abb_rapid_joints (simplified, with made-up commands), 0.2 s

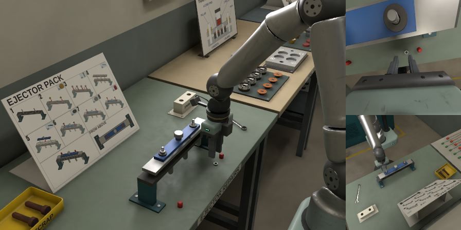R joints 39 23 24 124 -16 36 3, 430 -124 60, 0 0 -100, -10 -99 0, 27. Torso joints 517. Camera 10 841 795, 44 -74 -50, -86 -52 1
MoveAbsJ [38.6,23.0,24.2,123.8,-15.6,36.3,2.5], v10, fine, tool0;
g_MoveTo 26.7;
Set_torso [516.7];

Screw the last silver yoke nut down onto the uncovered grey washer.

MoveAbsJ [39.8,25.1,24.1,123.8,-17.7,34.6,-2.0], v100, fine, tool0;
